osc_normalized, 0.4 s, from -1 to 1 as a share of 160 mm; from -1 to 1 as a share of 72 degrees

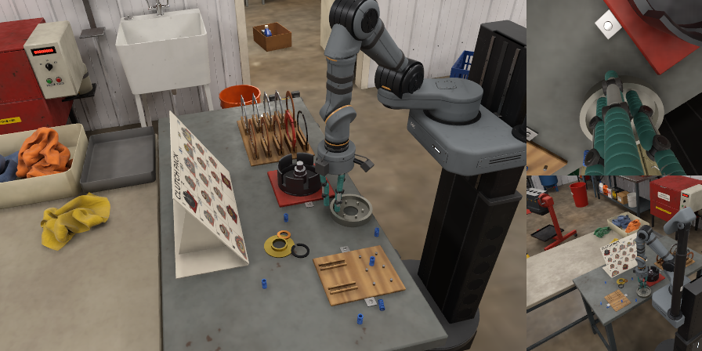R 417 49 913, -1 0 -100, 5 -100 0, 29. Base. Camera 771 960 1753, -13 -79 -60, -98 21 -6

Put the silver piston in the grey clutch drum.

[-0.003, 0.001, -0.034, 0.000, 0.000, 0.000, 0.55, 0.000, 0.000, 0.000]
